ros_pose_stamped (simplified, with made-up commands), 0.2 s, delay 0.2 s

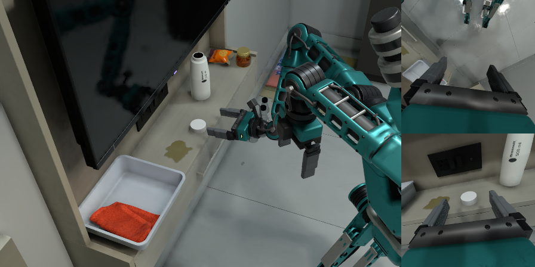R 337 -550 854, 68 -72 -16, -73 -68 0, 94. L 341 -63 1157, 0 0 -100, 0 100 0, 94. Camera 766 567 1946, -23 -69 -69, -93 36 -5
right_pose: {position: {x: 0.3366, y: -0.5496, z: 0.8538}, orientation: {x: 0.698, y: -0.301, z: 0.596, w: 0.259}}
right_gripper: {position: 0.0940}
left_pose: {position: {x: 0.3410, y: -0.0633, z: 1.1574}, orientation: {x: 0.000, y: 1.000, z: 0.000, w: 0.000}}
left_gripper: {position: 0.0940}

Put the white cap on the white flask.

right_pose: {position: {x: 0.3696, y: -0.5814, z: 0.8401}, orientation: {x: 0.699, y: -0.296, z: 0.597, w: 0.260}}
right_gripper: {position: 0.0705}
